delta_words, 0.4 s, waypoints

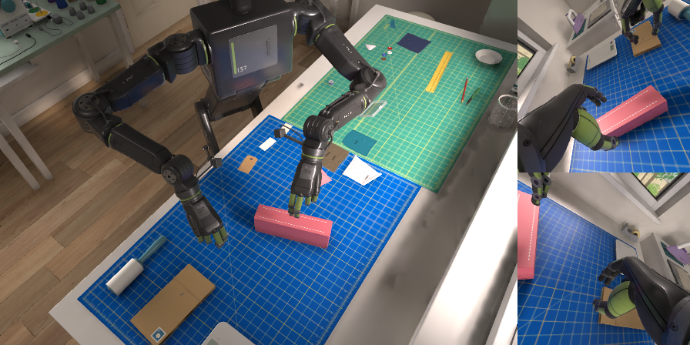R -168 964 573, 0 100 1, 58 1 -81, 36, tips 15 21 124, 24 72 125, 6 72 125, -10 41 66, -21 39 59. L 70 950 669, -3 100 -1, 31 2 95, 72, tips 15 -3 124, 24 -90 126, 6 -91 126, -10 -41 63, -22 -40 57. Base. Camera 1102, -4 77 63, 100 5 0

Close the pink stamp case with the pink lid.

R right 0 open 1t500499500i500500500m500501500r500500500l500500500 L right 19 up 33 away 29 tipaway 0 open 1t500500500i500500500m500499500r500500503l501500502 B500500500
